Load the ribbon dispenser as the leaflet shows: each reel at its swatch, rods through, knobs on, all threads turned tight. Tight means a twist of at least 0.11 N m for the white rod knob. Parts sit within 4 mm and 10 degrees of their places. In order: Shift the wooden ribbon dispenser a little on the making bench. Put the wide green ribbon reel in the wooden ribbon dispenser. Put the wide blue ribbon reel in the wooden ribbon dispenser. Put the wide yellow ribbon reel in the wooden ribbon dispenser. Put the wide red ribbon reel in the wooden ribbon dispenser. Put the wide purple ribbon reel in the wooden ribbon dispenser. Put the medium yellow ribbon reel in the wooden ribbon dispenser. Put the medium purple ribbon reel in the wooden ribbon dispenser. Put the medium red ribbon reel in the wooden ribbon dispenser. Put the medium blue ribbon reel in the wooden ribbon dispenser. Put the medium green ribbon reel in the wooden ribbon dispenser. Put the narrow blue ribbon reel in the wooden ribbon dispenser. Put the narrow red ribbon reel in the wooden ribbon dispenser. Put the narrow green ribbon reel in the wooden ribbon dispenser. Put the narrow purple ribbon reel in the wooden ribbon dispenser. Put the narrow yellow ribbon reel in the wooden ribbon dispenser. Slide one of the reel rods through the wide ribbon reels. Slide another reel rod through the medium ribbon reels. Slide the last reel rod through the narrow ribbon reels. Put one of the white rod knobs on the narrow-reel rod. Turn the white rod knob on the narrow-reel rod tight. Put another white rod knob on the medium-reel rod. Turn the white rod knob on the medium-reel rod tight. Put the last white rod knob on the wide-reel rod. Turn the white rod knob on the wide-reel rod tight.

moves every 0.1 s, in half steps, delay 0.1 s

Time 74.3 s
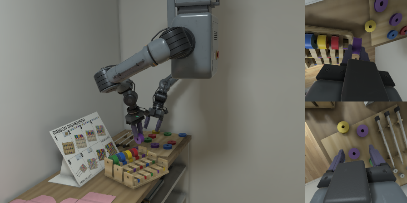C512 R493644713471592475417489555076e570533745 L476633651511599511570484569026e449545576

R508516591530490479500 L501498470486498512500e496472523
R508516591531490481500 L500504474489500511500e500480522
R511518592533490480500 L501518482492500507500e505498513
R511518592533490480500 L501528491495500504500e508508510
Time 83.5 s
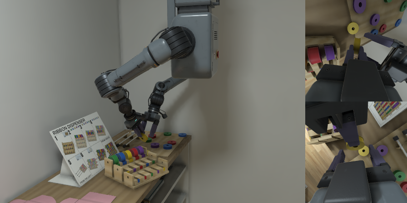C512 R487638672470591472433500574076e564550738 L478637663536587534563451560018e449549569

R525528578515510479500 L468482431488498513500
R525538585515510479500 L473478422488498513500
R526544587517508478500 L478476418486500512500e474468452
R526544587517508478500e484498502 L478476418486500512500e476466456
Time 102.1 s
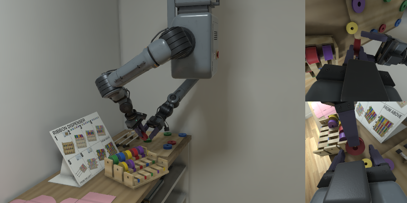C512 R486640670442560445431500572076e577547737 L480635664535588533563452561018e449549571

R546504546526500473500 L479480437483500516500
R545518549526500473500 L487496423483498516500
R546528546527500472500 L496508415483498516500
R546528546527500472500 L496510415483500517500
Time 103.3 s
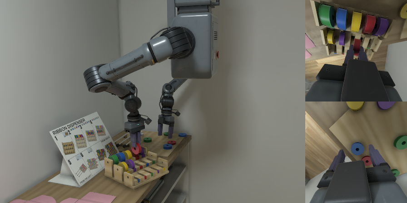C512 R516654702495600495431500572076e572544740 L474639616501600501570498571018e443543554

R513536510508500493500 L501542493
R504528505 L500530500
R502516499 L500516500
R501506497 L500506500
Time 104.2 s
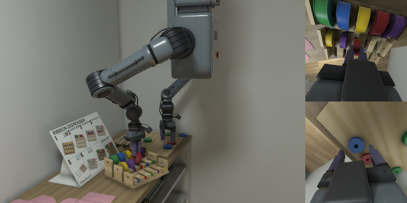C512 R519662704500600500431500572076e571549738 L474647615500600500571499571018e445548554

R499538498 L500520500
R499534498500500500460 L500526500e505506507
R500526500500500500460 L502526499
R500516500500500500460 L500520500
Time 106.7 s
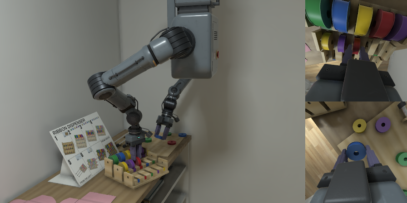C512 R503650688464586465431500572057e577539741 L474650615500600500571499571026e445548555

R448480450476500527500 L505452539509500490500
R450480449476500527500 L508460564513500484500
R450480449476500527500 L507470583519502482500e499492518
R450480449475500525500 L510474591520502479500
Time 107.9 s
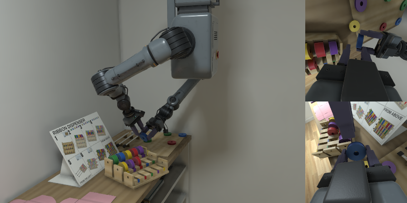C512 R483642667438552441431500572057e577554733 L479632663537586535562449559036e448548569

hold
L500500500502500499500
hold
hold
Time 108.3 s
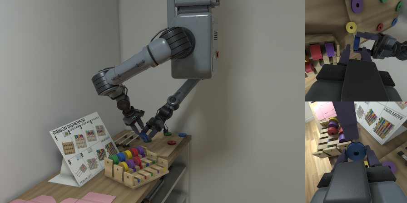C512 R483642667439552441431500572057e576554733 L479631664538585536562447559036e448548569

L507518508
L516536513
L519536514
L511526511
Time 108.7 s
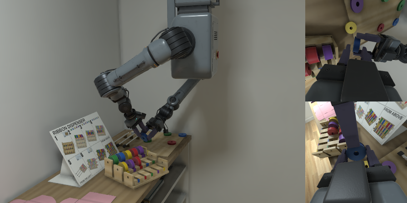C512 R483642667439552441431500572057e576554733 L482637666538585536561447559036e451551572

L505514507
hold
hold
L500500500500500500464
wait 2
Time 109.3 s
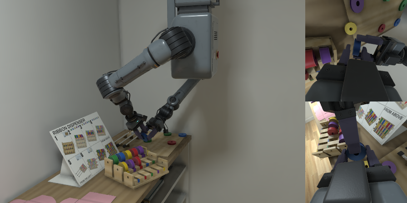C512 R483642667439552441431500572057e576554733 L482639667538585536562447559036e452552573

hold
hold
L499500498
R500500500500500500519
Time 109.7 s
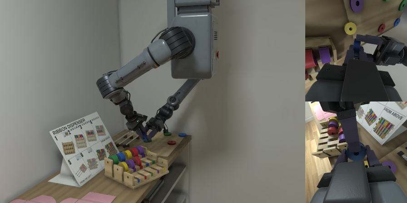C512 R483642667439552441431500572057e576554733 L482639667538585536562447558018e452552573

hold
hold
hold
R503498503502500499500 L497498499
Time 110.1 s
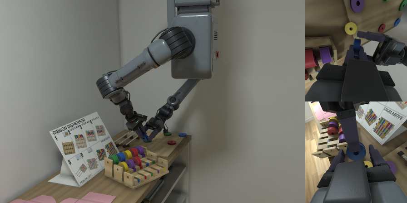C512 R483642667439552441431500572076e576554733 L482639667538585536562447559018e452552573

R515486516508500493500 L491486493495500504500
R526478533514500486500 L484474483490500508500
R524486561520500479500 L477466468486498514500
R517502579522500474500 L476466449483498517500
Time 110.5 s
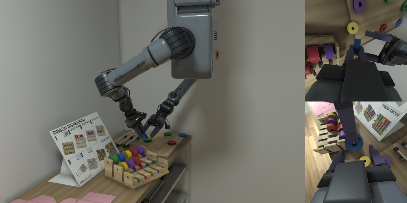C512 R487639675444564447431500572076e577545738 L479634663533589531564455562018e449548572

R504514591526500473500 L489480434481500518500e477468481
R499524595527500472500 L503500421480500519500e484478481
R499526595526500473500 L511510414480500519500e490490480
R497526596526500473500 L511512414482500520500e493494481
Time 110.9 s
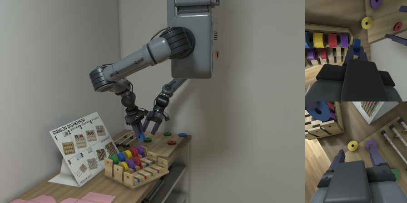C512 R488644695459583461431500572076e573540742 L479633646519597518569474568018e445543567

R496526598527500472500 L511512414482498520500e495496487
R498526598527500472500 L511514414480498519500e497498493
R497526596527500472500 L511520425483500516500e501502497
R497526596527500472500 L510526438486500514500
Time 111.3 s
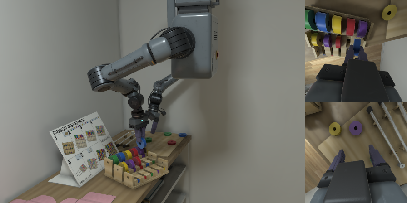C512 R487649717478595479431500572076e565543741 L481636628505600505571493570018e444543564

R497526596527500472500 L505538459490500508500
R500526591526500473500 L503548481495500504500
R498532572519500477500 L501544493
R498538548513500484500 L501532497
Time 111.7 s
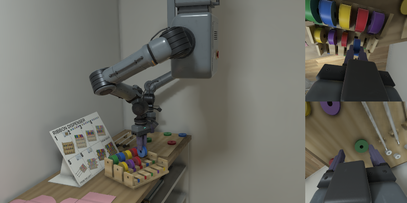C512 R487655736496600496431500572076e553549739 L482645622500600500571499571018e446548564

R500536522508500493500 L500516500
R498528505 L500506500
R500518500
hold
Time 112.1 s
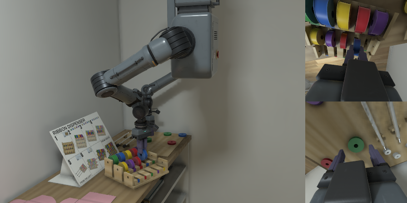C512 R486661739500600500431500572076e550553737 L482647622500600500571499571018e447549564

hold
hold
R500520500 L501506502
R499538498 L501512502
R500544496 L500520500
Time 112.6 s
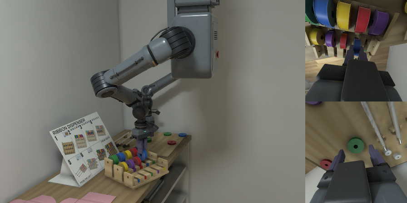C512 R486664739500600500431500572076e548555735 L482648623501600501571499571018e448550564

R499538498500500500460 L500526500
R500528500500500500460 L500526500
R500518500500500500460 L500520500
L500510500
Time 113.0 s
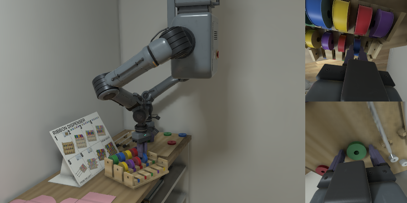C512 R486671739500600500431500572068e546558732 L482653622500600500571499571018e449552564

R500502500502500499460
R500500500500500500490
R500500500500500500490
R501500502500500500490
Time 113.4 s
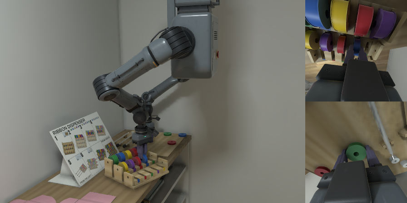C512 R486672739500600500431500572057e546558732 L482654623500600501571499571018e449552564

R500500500
hold
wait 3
R500476500 L500500500498500501510
R499452498497500503500 L500500500498500501508
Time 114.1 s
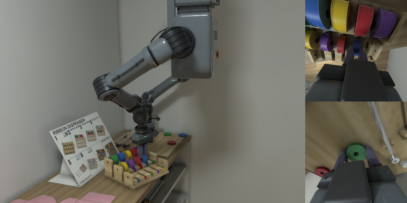C512 R486670738500600500431500572057e547557733 L482654622500600500571500571018e449552564

R500434494488500513500e542454535 L501500502500500500500
R500428478478500522500
R499442449475500525500
R495464418474500526500
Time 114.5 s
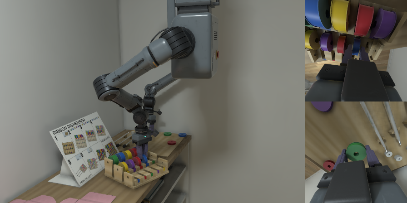C512 R486656733487598488431500572057e558547740 L482654623500600500571500571026e449552564

R493478402474500526500
R493480402474500527500 L500498500
R493480402474500527500 L500482500e493486503
R495480401474500527500 L500464504502500499510e487478501
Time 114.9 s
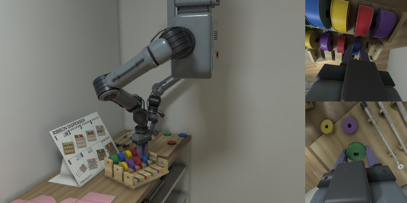C512 R485652712468590470431500572057e567545740 L482653623500600500571500571026e449551565

R493480402474500527500 L496452523506500493500e486476497
R496480403474500527500 L496450545512500487500e487478494
R493480402474500527500 L495456569519502482500e490484496
R495480401475500525500 L493464585523502476500e495492498
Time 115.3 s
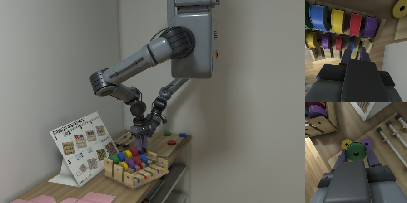C512 R484647690452574454431500572057e573547739 L481642632509599509571487570036e446547564

R496480403475500525500 L492468594524500473500e499498503
R494480405476500527500 L493468595526500474500e503502507
R496484426480500521500 L496470592526502474500
R499490449486500514500 L494470588525502475500
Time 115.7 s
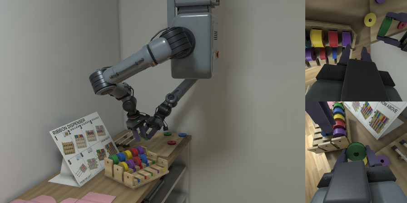C512 R483643671440556443431500572057e577553734 L480635652528592526566461564036e446547565

R499494475 L493474574520500481500
L497482551514500486500
L499494524508500493500
hold
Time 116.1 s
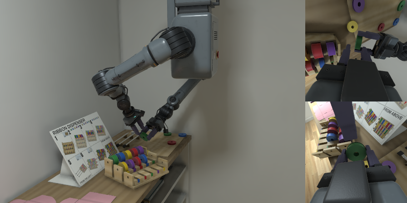C512 R483642668438553441431500572057e577555732 L479631664538585536561447559036e448548569

hold
hold
L507512508
L517524515
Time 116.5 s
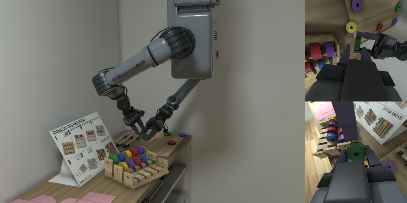C512 R482642667438553441431500572057e577555733 L479632664538585536561447559036e449549569

L517524515
L510518509
L504510505
hold
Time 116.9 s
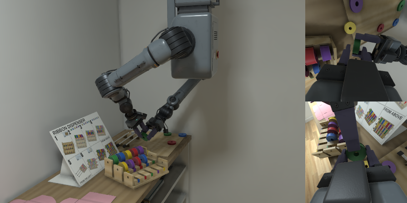C512 R483642668439553441431500572057e577555733 L482637667538585536561447559036e451551572

hold
L499500498500500500464
hold
hold
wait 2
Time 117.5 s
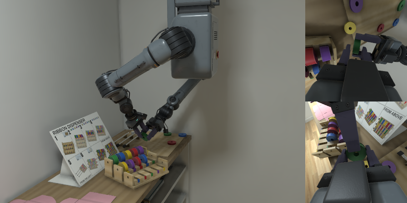C512 R483642668439553441431500572057e577555733 L482637667538585536561447559032e451551572

hold
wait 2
R500500500500500500519
hold
hold
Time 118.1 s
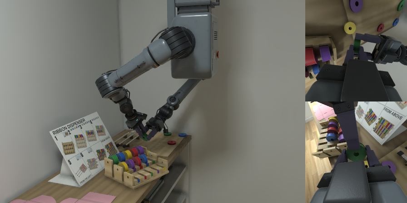C512 R483642667439553441431500572057e577555732 L482637667538585537561447559018e451551572

hold
hold
hold
R503498503
R517486517501506493500 L493494494497500503500
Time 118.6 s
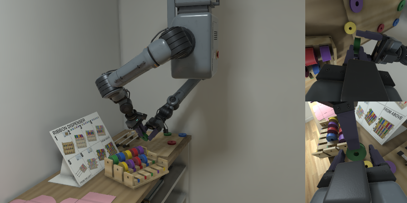C512 R483642668439553441431500572076e577554733 L482637667538585536561447559018e451551572

R536476535503514486500 L486490486494500507500
R548486561505520481500 L483486479491500510500e485474500
R556500577506524476500 L486484469486500512500
R558510585507524474500 L491486461484500515500
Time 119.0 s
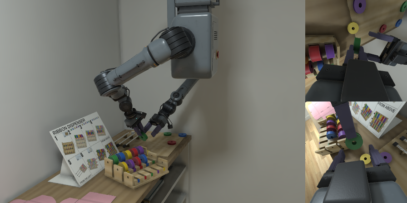C512 R491639677439561450440506580076e582541739 L479634663533589532564454562018e448546572

R559516588506524472500 L501490454484498515500
R559518588506524472500 L512496448483498517500
R559518588507524474500 L520502442483500517500
R557518589507526474500 L524504441483500516500
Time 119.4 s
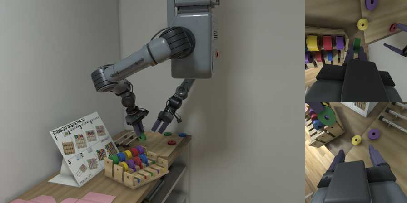C512 R504642697446576464458512590076e582527743 L480633652521595521568470567018e446544570

R556518587507526474500 L524504441483500516500
R557518589507524474500 L525504443485500517500
R560518590507524474500 L525506445484500515500e501494514
R559518588506524472500 L521510451486498512500
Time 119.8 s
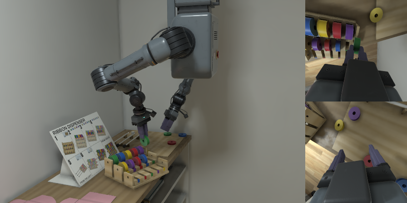C512 R517646716456587477478514597076e579517746 L486633640509599510571487570018e446544571

R559516588508524471500 L516516459487498512500
R556516587509524473500 L515524468490500508500
R559518588507524474500 L511530478494500507500
R557518589507524474500 L506534489
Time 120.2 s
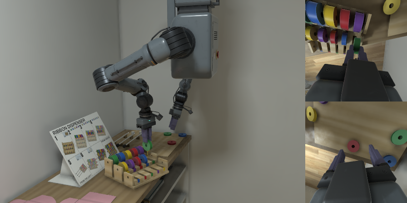C512 R530650736472595489499511599076e578513747 L489638631502600501571498571018e449546574

R557516589506526472500 L502534495498500501500
R556516587506526472500 L501528497
R555518584507524474500 L500520500
R546526566507518480500 L500510500
